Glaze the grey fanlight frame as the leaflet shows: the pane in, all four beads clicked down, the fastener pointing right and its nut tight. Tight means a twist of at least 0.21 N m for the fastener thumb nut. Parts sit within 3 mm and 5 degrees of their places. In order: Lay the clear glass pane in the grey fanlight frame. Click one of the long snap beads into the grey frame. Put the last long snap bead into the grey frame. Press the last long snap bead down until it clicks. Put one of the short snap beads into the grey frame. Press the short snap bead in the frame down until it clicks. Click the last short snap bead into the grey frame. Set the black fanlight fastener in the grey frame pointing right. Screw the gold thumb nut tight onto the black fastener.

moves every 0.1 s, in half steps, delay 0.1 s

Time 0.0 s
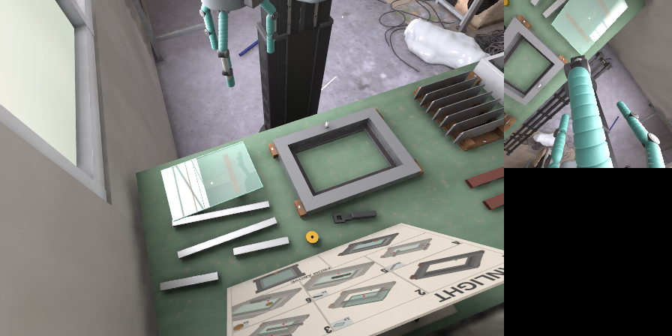C559 R483600375500600501405500468128e500488417

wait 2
R500502502502504498500
R500506504503508494500
R500510504505512490500
R497512506505516488500e486506476
R500514504506522485500e485508472
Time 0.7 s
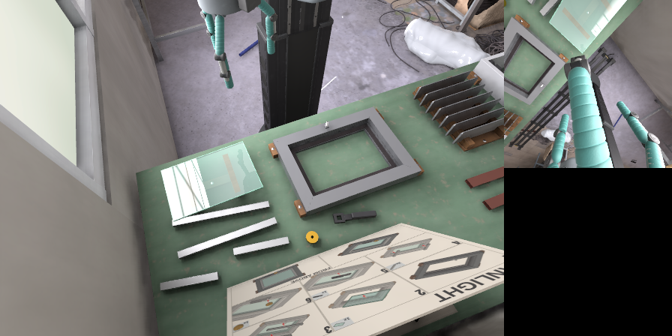C559 R483602376505600503403506475128e498488414

R504516504506526481500e475512469
R504516502506530477500e467514468
R502516498505534472500e459518468
R501516490503536470500e453522471
R500516484499540470500e448526476
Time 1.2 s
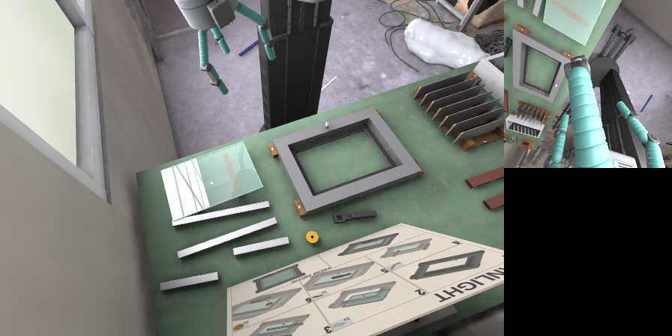C559 R484606376529596504404529504128e490492406

R496514479497542470500e443528484
R489512473493544467500e439532492
R479508468487546468500e438536501
R470506465483548470500e438538514
R461504466481548472500e439540522
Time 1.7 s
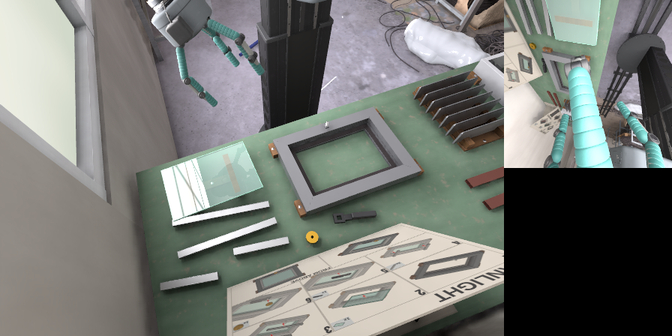C559 R481609369554582480427557538128e474501402

R451502467480548476500e447540527
R443502472478548480500e450542535
R438502477478546484500e456540540
R433502485479542486500e464540540
R432500493481540490500e469534543
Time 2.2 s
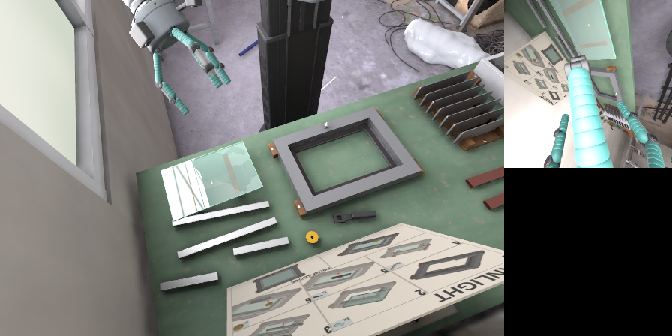C559 R466610361552562442461578549128e459512410

R438500499481536492500e479534542
R445500504483532494500
R453502503488526497500
R463502506492520497500
R475500505494512499500
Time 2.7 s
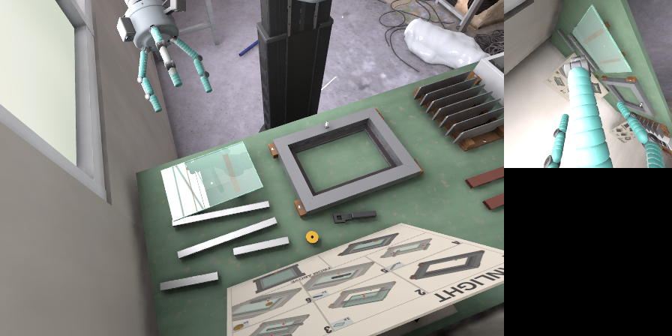C559 R450610362535549420481587545128e452521421

R488500503496506500500e501506508
Re508504501
hold
hold
hold
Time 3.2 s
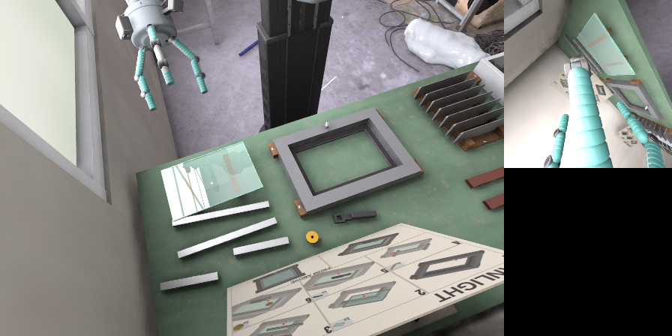C559 R448610362532547417483588544128e452523423

R500502500
R500510500e500508500
R500524500e502522500
R500538500e502538500
R500548500e500546500
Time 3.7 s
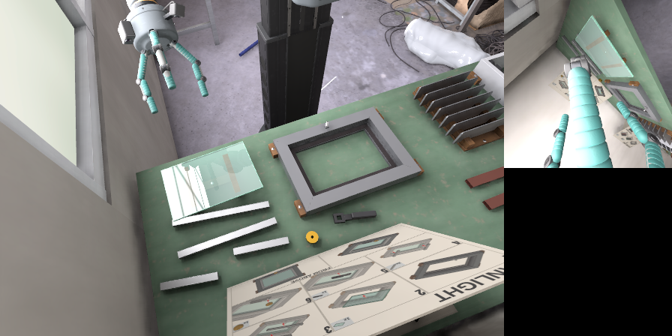C559 R448614362532547418483588544128e452526423

R500556500e496552500
R500548500e496544500
R500534500e500530500
R500530500e502526500
R500536500e502534500
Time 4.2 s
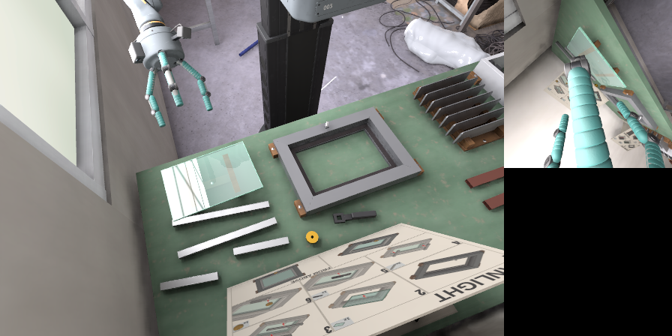C559 R448626362532547418483588544128e451538423

R500542500e502540500
R500544500e502544500
R500544500e502542500
R500542500e502540500
R500534500e506534501
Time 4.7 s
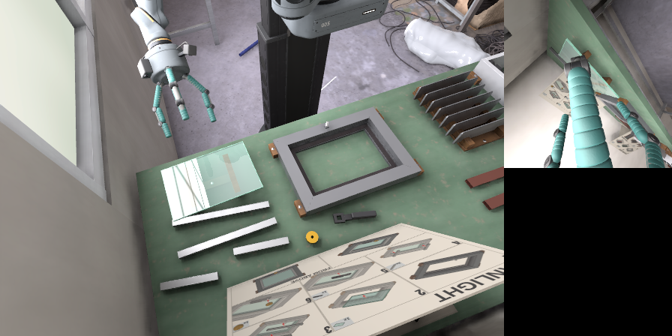C559 R448638362532547418483588544128e451549423

R500520500e504520500
Re502506500
hold
hold
hold
R500508496494502499460
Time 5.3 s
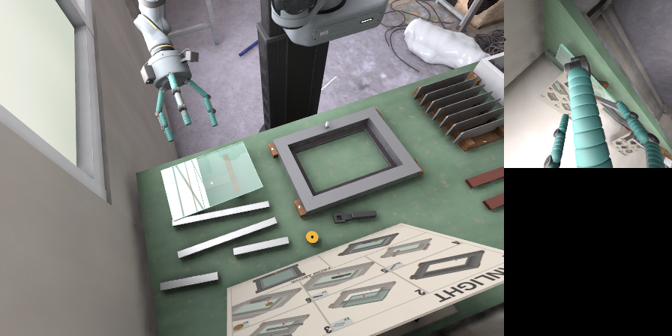C559 R448642362532547418483588544128e452554423

R503516494488502497460
R503518492486500495460
R503518492486500495460
R503518492486500495460
R505518494486500495460
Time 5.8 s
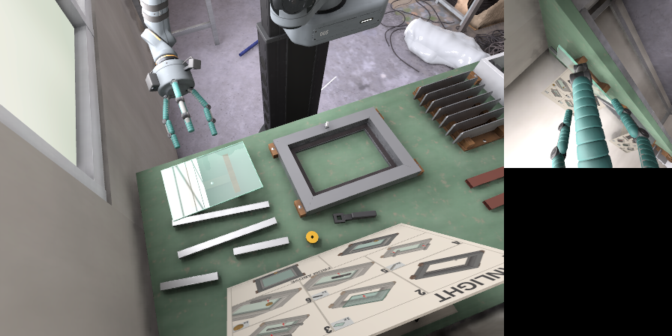C559 R449646360533536413487593534102e447563424

R503518494488500495460
R503518492488502495460
R503518492486502495460
R505518492486500495460
R503518494486500495500
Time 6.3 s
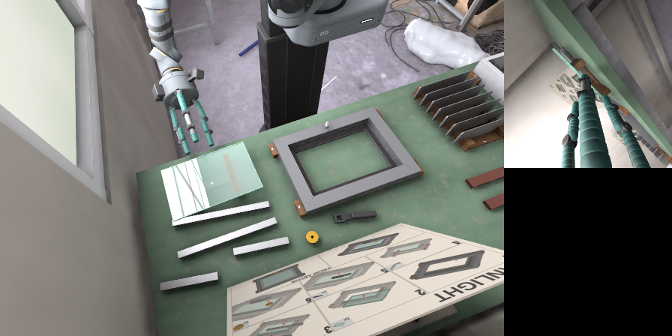C559 R450650358534523409492597522057e442575425

R503518492486502497500
R503516492488502497500
R505516494488500495500
R502510496
hold
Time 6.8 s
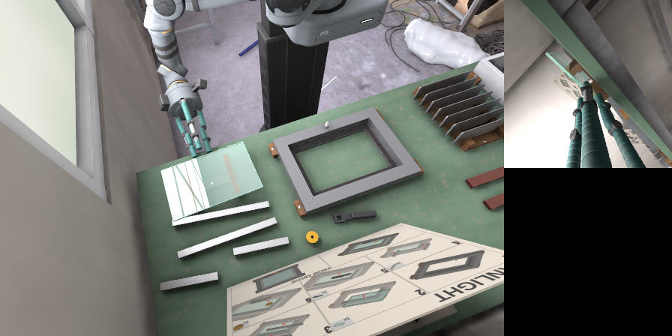C559 R451655357535511407496599510031e439589425

hold
hold
hold
R505502490
R510502479
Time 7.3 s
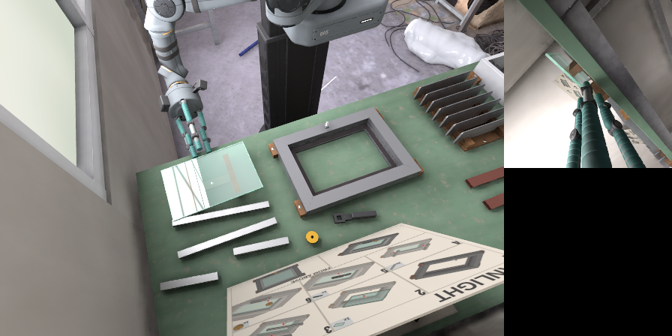C559 R451655356535511407496599510031e439590425

R513502473
R511500473
R511502475
R508502477
R506502485
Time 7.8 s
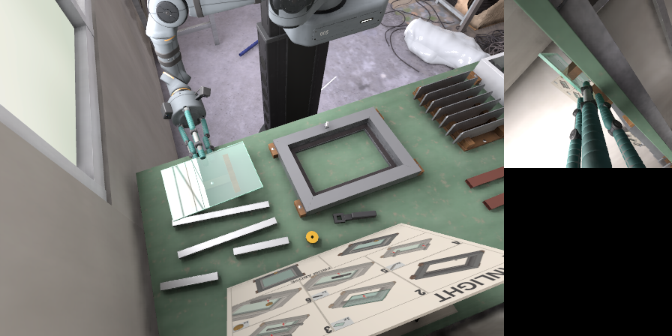C559 R453655350535511407496599510031e441590419

hold
hold
R500500500498500500469
R500500500
R500500500500500500500
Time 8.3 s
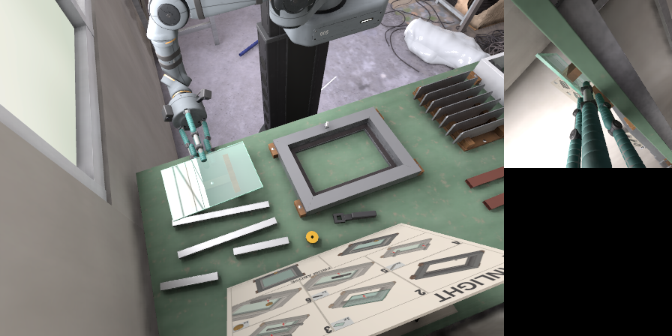C559 R454656348535510407496599509030e442590418

hold
hold
hold
hold
hold
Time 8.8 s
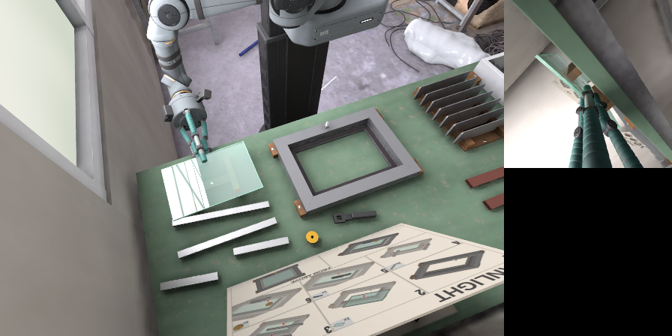C559 R454655348535509407497600509014e442591418

hold
hold
R498492500
R498478500
R498462502
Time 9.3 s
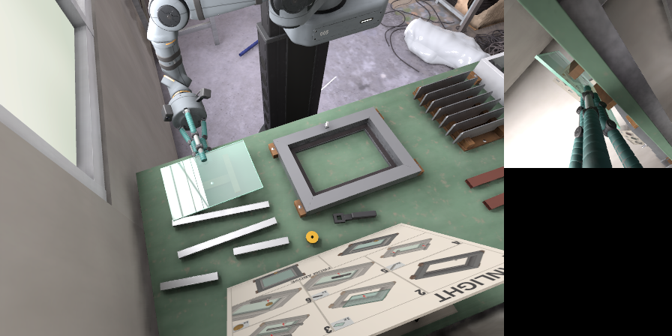C559 R454653348535508407498600508011e442591418

R500446500
R512442497502500502500
R527446493506500503500
R541454490512500503500
R552460485514500503500
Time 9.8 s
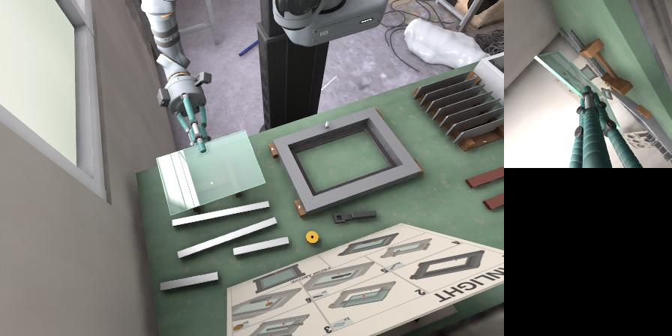C559 R458641347533518407494598517011e447572417

R560466482517500506500
R568470483521500506500
R570472483521500506500
R566472483519500506500
R550478487514498503500
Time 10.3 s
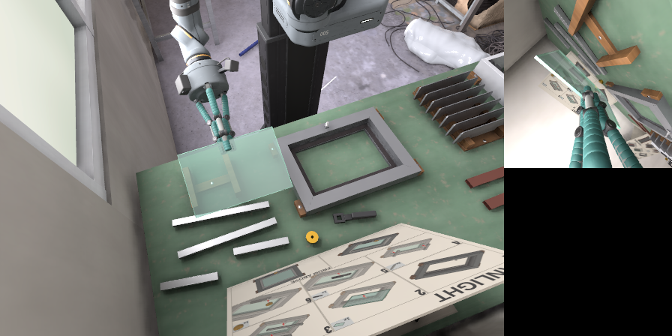C559 R475632342529540413488592538011e466548410

R531486493508498503500
R512492497
hold
R500498500498500498500
hold
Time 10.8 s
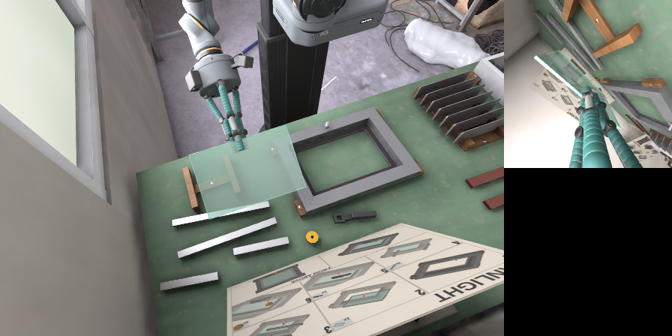C559 R481630340529546416486589544011e477539406

hold
B500501500
B500507500
B500518500
B500531500
B500543500
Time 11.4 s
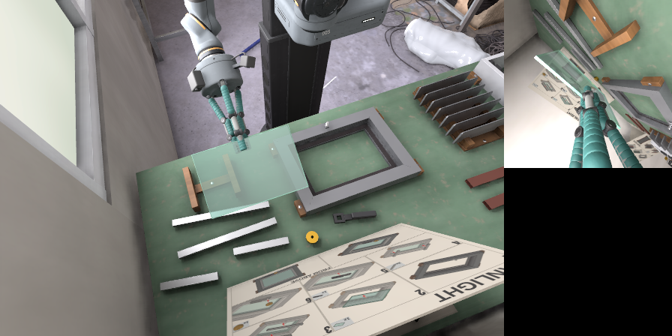C559 R483630341529546416486589544011e480540407

B500553500
B500559500
R502496502496500500500 B499562500
B499562500
R498498502 B500559500
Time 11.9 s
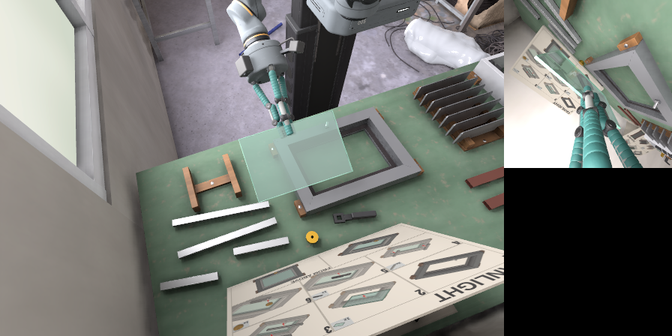C559 R512630351529546416486589543011e508540417

B500553500
B500546500
B500535500
B500523500
B500510500
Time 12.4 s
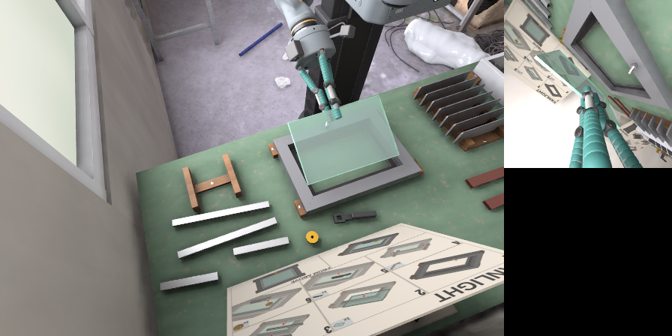C559 R538630360528545415486589543011e534540426

hold
hold
hold
hold
hold
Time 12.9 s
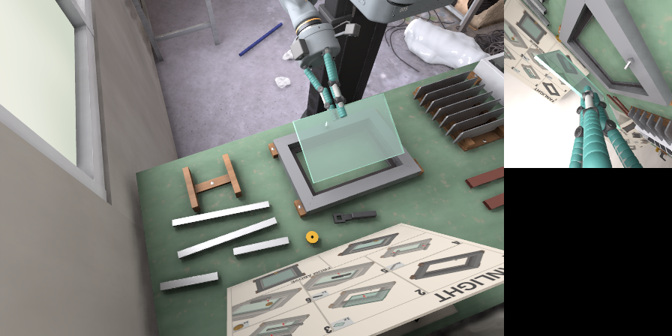C559 R540630360529545416486589543011e536540426

hold
hold
R500510502
R500520502500500500500
R500514500
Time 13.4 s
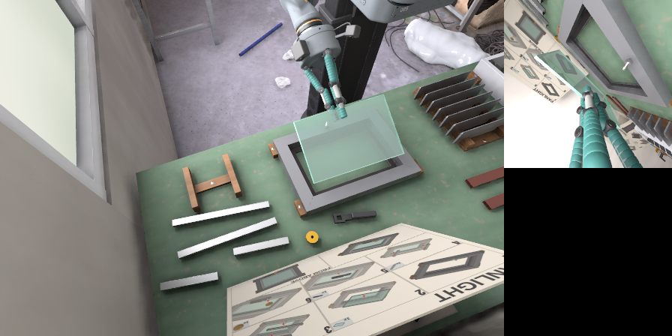C559 R540632361529545416486589543011e535541426

hold
hold
hold
hold
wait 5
R498508500496500498500
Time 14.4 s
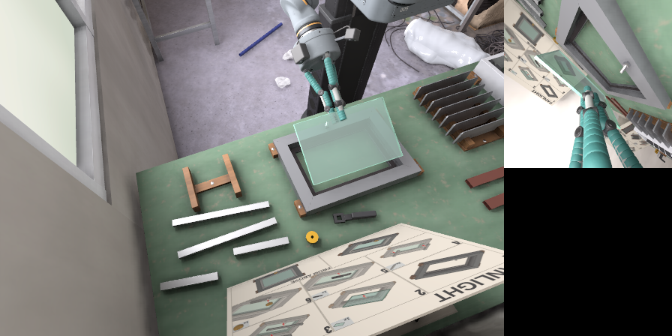C559 R540633360528546416486589544011e534542426

R498522500494500495500
R498528500492498495500
R498526502
R500524502496500498500
R500522500496500500500
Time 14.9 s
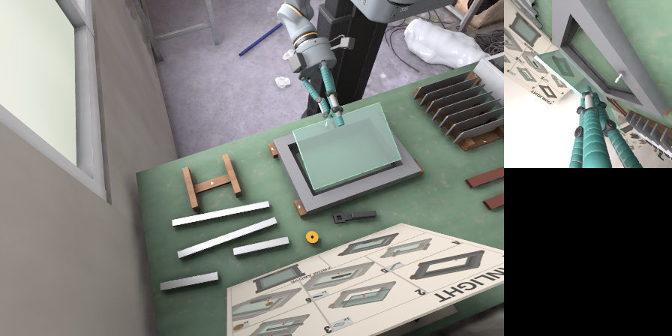C559 R540639360531542415488591541011e528549425

R500522500494500499500
R500522502
R500516502
R502510500
R502508498
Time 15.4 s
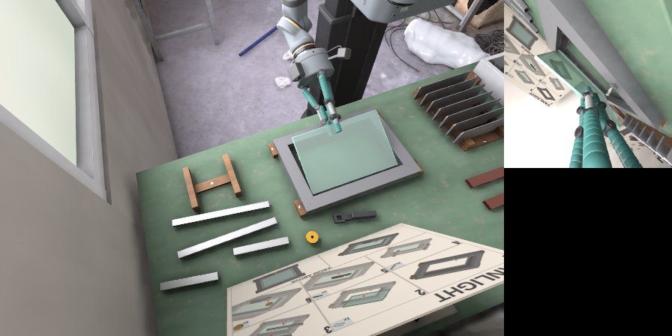C559 R540645360531540414488592538011e524557425

R502506498
R500504498
R500500498498500498500
hold
hold
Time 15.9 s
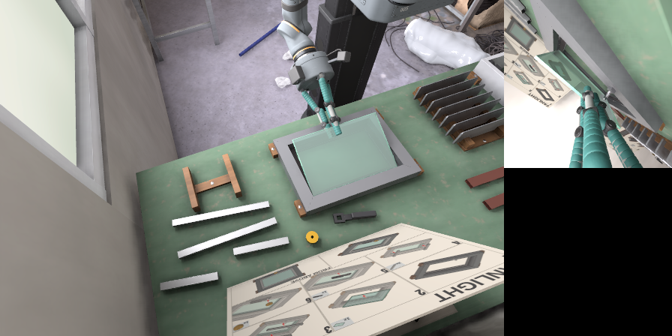C559 R540647360531540413488592538011e523559425

hold
hold
hold
R502500500500500500539
hold
hold
